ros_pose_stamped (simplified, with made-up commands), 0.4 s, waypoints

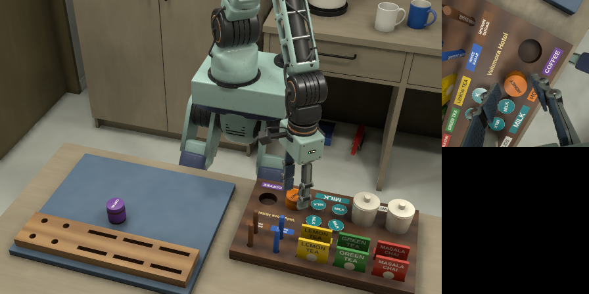R 382 248 71, 0 0 -100, -77 -63 -1, 58. Base. Camera 1372 365 965, -76 -23 -61, -29 96 0
pose: {position: {x: 0.3817, y: 0.2485, z: 0.0711}, orientation: {x: -0.904, y: 0.427, z: -0.002, w: 0.002}}
gripper: {position: 0.0582}
base: {forward: 0.0000, left: 0.0000, turn_left: 0.000}

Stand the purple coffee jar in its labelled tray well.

pose: {position: {x: 0.4025, y: 0.1961, z: 0.1137}, orientation: {x: -0.904, y: 0.427, z: -0.002, w: 0.002}}
